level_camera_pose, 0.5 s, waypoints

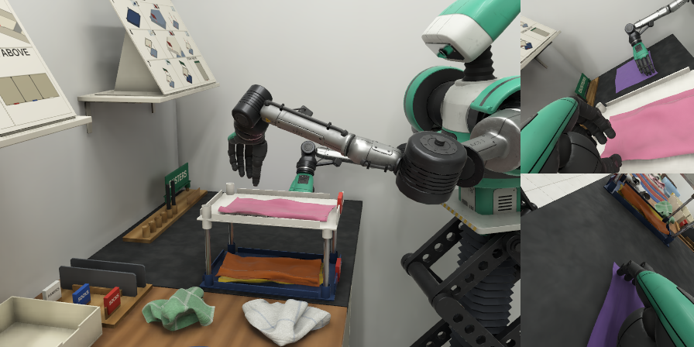R 146 560 1620, -2 100 -1, -25 -1 -97, 96, tips 14 -37 105, 21 130 107, 3 132 108, -13 131 104, -31 125 83. L -13 286 1096, -1 98 21, 9 21 -97, 21, tips 15 -29 124, 21 -64 125, 4 -65 125, -13 -65 122, -28 -67 109. Base. Camera 556, 0 25 97, 100 0 0
R536640655498600499475499403096t500500500i500500500m500500500r500500500l500500500 L497572524499598521509521403021t500500500i500500500m500500500r500500500l500500500 B500500500

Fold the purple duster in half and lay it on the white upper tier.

R540642654500600499476499403096t506502501m506495502l500499501 Li500499500m500499500r500499500l500499500
